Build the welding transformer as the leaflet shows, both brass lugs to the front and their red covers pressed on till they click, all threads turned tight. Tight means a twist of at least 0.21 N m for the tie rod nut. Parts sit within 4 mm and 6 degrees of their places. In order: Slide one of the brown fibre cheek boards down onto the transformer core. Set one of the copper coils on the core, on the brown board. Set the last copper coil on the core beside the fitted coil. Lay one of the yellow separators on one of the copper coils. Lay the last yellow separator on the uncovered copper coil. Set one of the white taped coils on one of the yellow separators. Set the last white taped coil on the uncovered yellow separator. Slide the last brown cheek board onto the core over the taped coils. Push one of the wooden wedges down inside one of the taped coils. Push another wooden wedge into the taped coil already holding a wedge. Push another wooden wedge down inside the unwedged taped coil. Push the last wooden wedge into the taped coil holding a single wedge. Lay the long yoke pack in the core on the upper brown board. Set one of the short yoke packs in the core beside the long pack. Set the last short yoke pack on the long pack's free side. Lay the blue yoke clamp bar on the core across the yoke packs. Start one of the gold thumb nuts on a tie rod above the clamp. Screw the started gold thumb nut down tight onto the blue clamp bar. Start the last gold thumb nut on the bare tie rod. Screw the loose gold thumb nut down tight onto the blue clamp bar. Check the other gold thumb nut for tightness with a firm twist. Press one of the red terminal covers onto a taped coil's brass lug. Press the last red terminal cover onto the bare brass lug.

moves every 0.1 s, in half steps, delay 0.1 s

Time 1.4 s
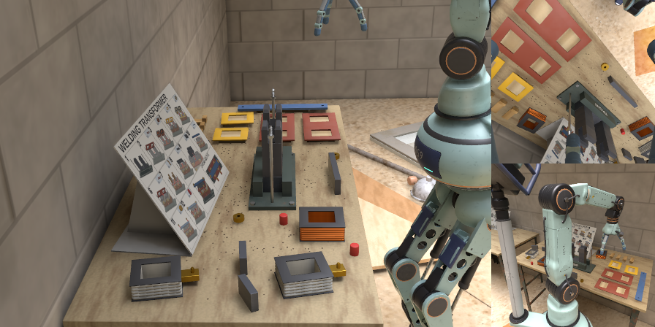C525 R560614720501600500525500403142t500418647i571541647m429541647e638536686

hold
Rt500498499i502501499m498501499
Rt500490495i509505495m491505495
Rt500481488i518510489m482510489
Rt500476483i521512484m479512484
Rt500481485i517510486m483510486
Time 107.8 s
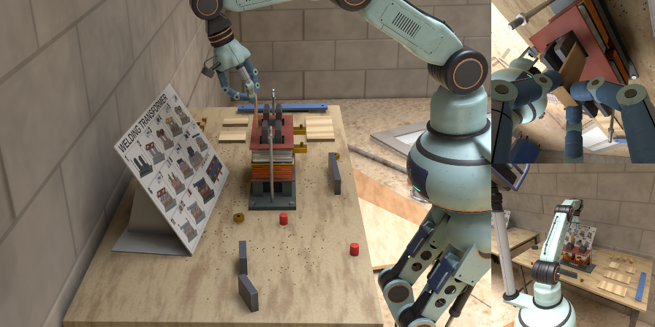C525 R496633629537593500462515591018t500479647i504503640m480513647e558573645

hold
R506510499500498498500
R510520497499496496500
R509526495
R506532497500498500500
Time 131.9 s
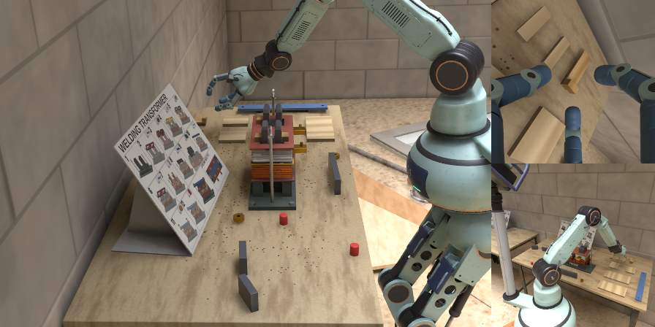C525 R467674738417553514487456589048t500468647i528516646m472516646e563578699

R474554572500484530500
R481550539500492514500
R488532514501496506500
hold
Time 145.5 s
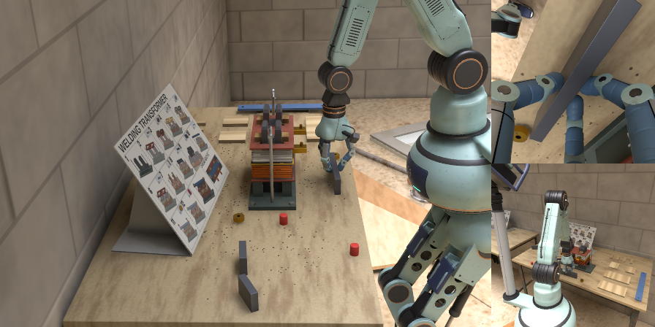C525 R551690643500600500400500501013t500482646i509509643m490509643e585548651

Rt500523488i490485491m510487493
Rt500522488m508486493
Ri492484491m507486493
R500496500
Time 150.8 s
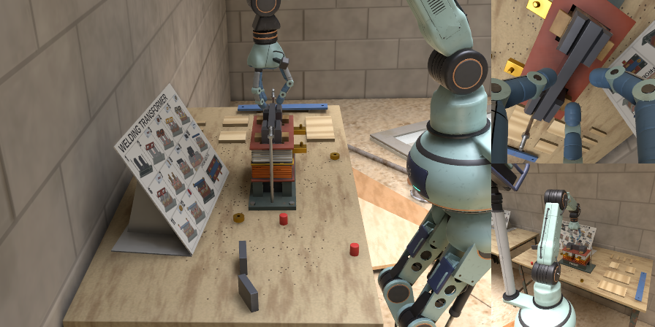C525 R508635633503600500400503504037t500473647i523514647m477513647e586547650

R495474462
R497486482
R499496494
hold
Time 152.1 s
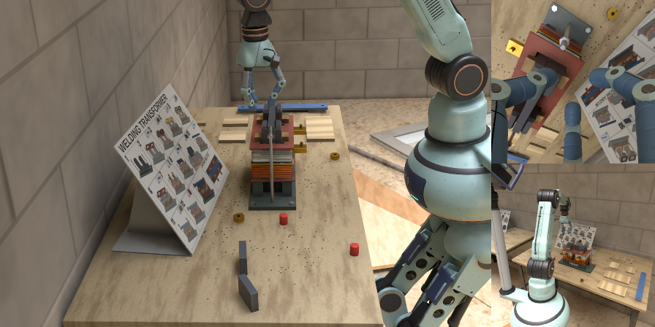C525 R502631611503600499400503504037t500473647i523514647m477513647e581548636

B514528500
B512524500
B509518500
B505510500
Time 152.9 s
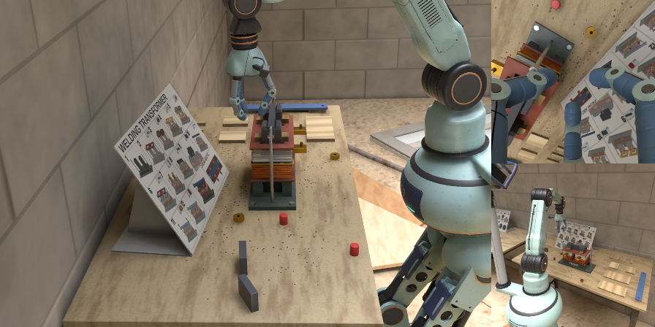C525 R497631598504600499400504505037t500473647i523514647m477513647e575548620

hold
hold
hold
R498510486t500494500i505503500m495503500
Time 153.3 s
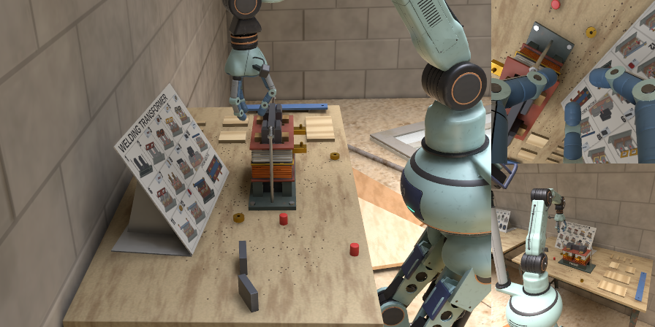C525 R497631597504600499400504505037t500473647i523514647m477513647e576548620

R495524466
R490548445500498500500
R488568429500498502500i502501500
R488580419500496502500
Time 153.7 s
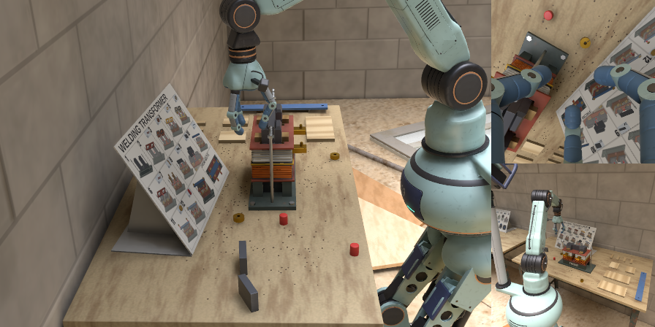C525 R495640586503600500400503504048t500468647i527516647m472516647e570552615

R490582413500496502500
R489580407498496502500
R488574405499496504500
R488574405
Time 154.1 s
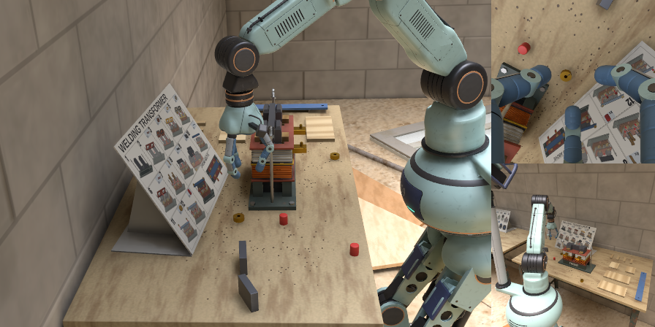C525 R493656569502600500400502501048t500468647i527516647m472516647e564559607

R489576407498496502500
R490580413498496502500
R491580422
R494568444498498502500
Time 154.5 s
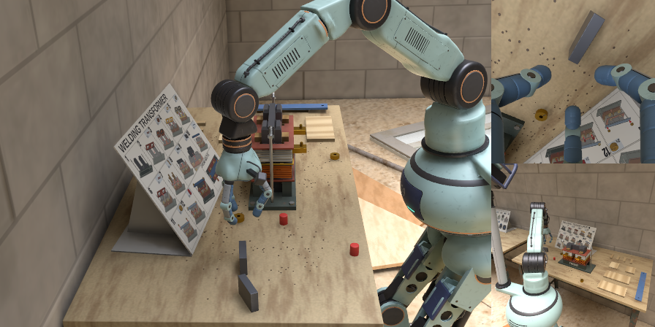C525 R491673549501600500400501499048t500468647i527516647m472516647e556572594

R496550470
R498526488
hold
hold
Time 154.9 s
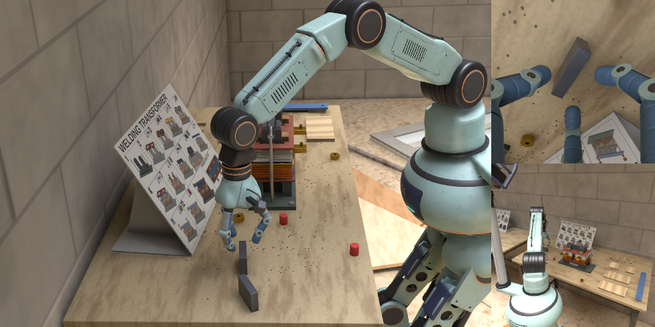C525 R490682543500600500400500498048t500468647i527516647m472516647e553581588

hold
hold
R498516502502500500500
R498532502502498500500
R500536500
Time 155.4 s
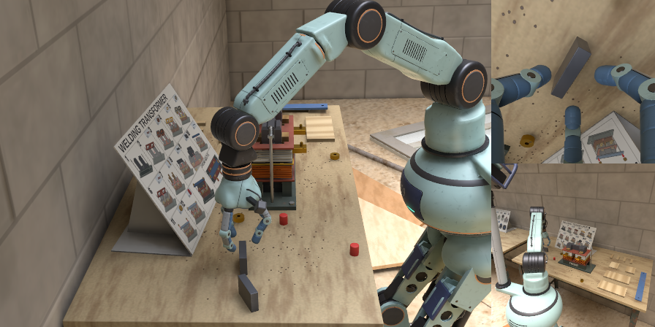C525 R490684544500600501400500498048t500468647i527516647m472516647e552582588

R500532500
R500520502
hold
hold
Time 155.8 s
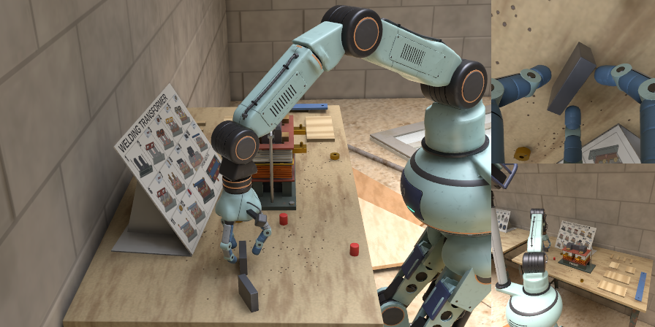C525 R490690544500600501400500497048t500468647i527516647m472516647e551584587

hold
Rt500512500i490494500m511494500
hold
Rt500513500i489493500m511494500
Rt500511500i489494500m510494500
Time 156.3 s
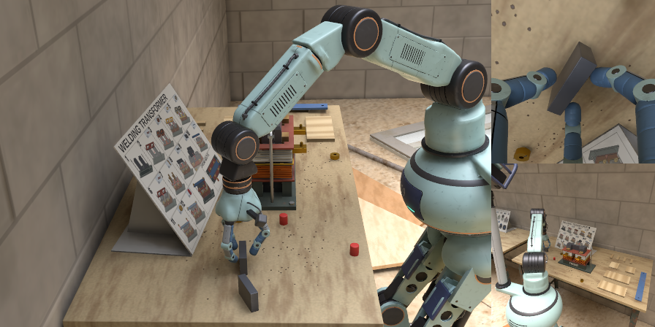C525 R490690544500600501400500497030t500478647i520512647m480511647e551584587

Rt500505498i494496497m506496497
Rt500509495i489493493m512493493
Rt500515491i484489488m517489488
Rt500516491i487489490m514489490
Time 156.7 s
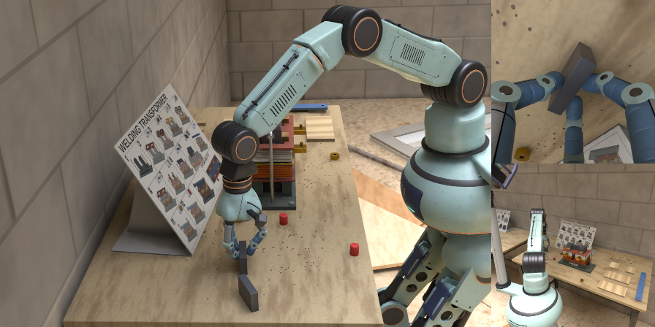C525 R490690544500600501400500497016t500481647i511509644m489509645e551585587

Rt500518491i491489494m509489494
Ri495489496m505489496
Rm504488496
Ri496488495
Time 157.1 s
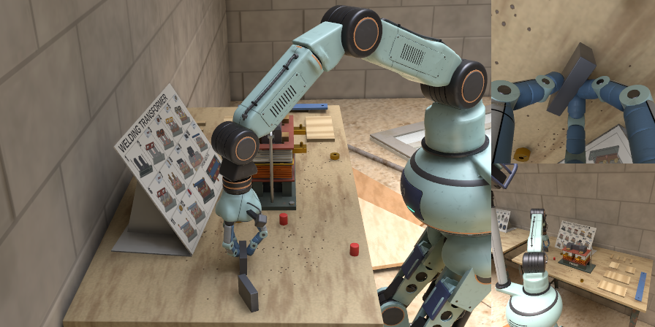C525 R490690544500600501400500497010t500481646i507508643m494508643e551585587

hold
Ri496487495m503487495
hold
R502498500i497487496
Ri498487496m502487496
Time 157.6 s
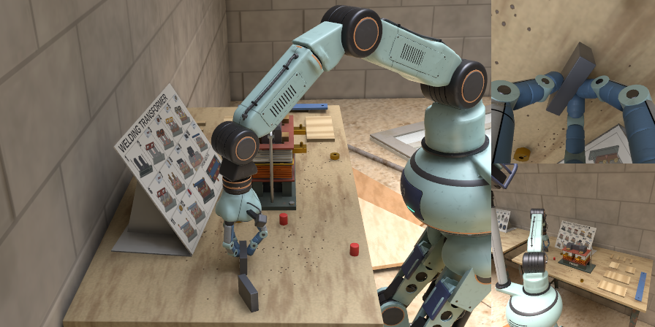C525 R490690544500600501400500497010t500481647i507507643m493507643e551584587

Rt500517492i490491492m511491492
hold
hold
R501478506
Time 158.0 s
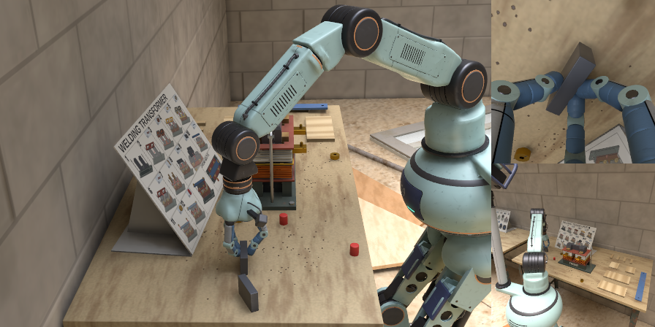C525 R490690544500600501400500497010t500481647i506507643m494507643e551584587

R503456518
R504436546i491490493m509490493
R508426572
R508424588500502500500
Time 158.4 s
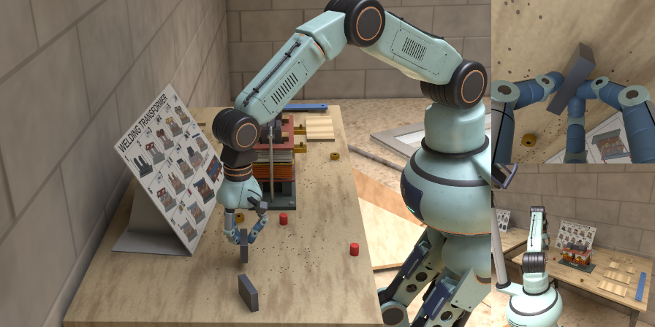C525 R491680551500600500400500497010t500481647i506507643m494508643e555574594

R510426596
R510428598500504500500
R508428598
R508426598502502500500
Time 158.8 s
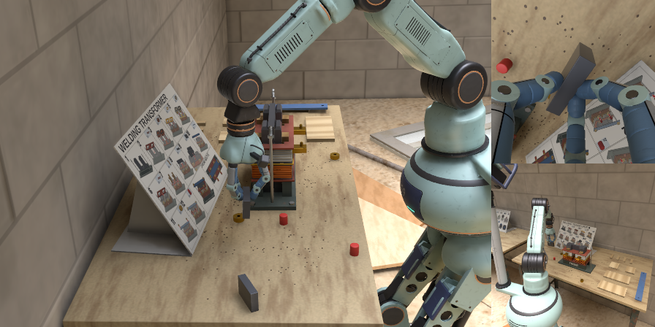C525 R492666569499600500400499499010t500481647i506507643m494508643e560563604

R506424598502504498500
R506424596
R507426594502502500500
R512428597502504500500t500518491i492490493m508489493
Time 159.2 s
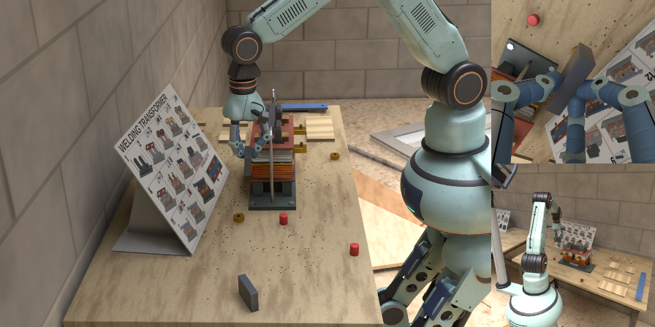C525 R494650590500600500400500501010t500481647i506507643m494508643e569553616

R518432600
R527444603
R535454606502504500500
R545470607
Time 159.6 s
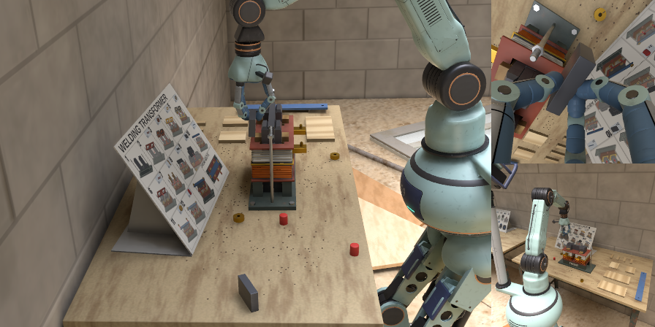C525 R499635615500600500400500503010t500481647i506507643m494507643e582544626

R551482606
R555496601502502498500
R551510592
R537522563
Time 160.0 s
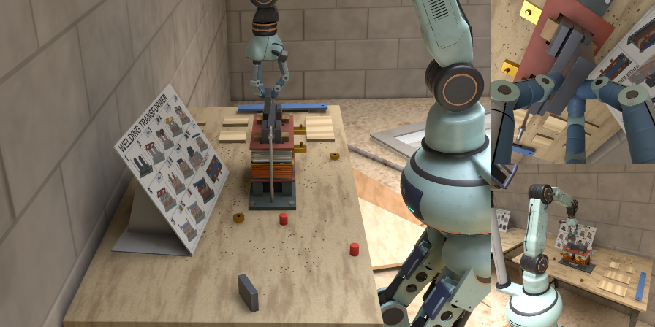C525 R510633637500600500400500505010t500481647i506507643m494507643e591540631

R521526535
R508518513
R503506504500502500500
Ri493489493m508488492
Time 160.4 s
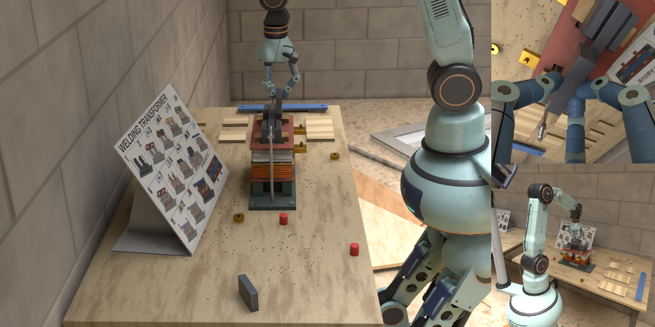C525 R514638644500600500400500505010t500481647i506507643m494507643e592540632

hold
R500500498
R502510498500498498500
R503520495498496498500
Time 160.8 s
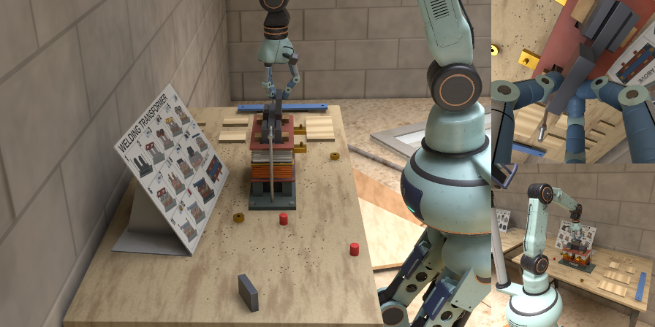C525 R514639644501600500400501505010t500481647i506507643m494507643e591540632

R502526498498498498500
R498530500
R496534501
R496534499i493489494m507488493
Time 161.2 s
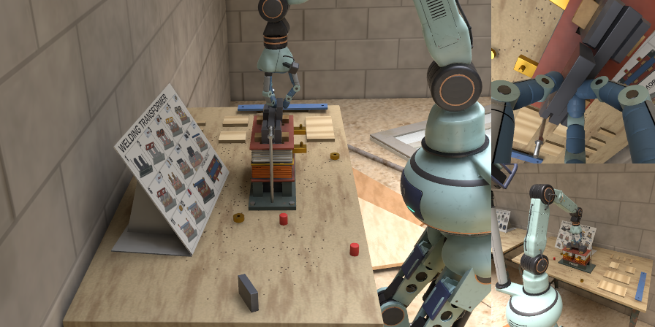C525 R514646643501600499400501505010t500481647i506507643m494507643e588541633

R498522500
hold
hold
hold
R502500500t500509496i496494497m504494497
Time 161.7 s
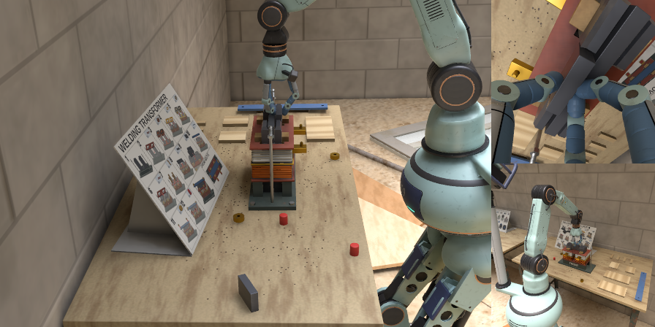C525 R514649643501600499400501505010t500481647i507507643m494507642e586542633

Rt500501500i499500500m501500500
R500500500t500498500i502501500m498501500
Rt500496499i504502500m496502500
Rt500495499i508504501m491504501
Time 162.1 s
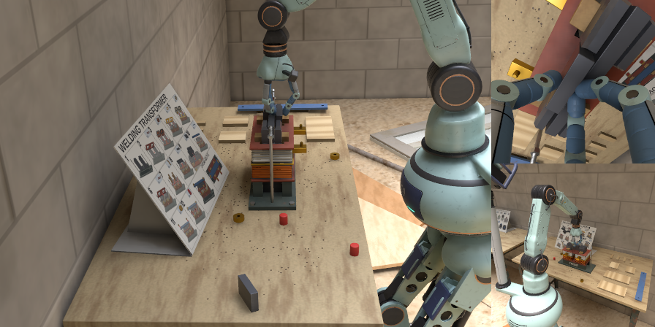C525 R514649643501600499400501505012t500479647i508508643m493508643e586542633

Rt500496500i510504503m489504503
Ri511504504m488504504
Ri511503504m488504504
Ri511503504m489504504
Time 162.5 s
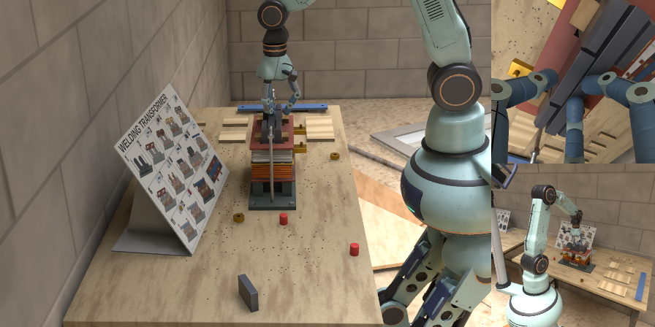C525 R514648643501600499400501505026t500475647i515510644m485510644e587542633

Ri511504503m489504504
R500500500i510504503m490504504
R500496500i509504503m490504504
R500490500
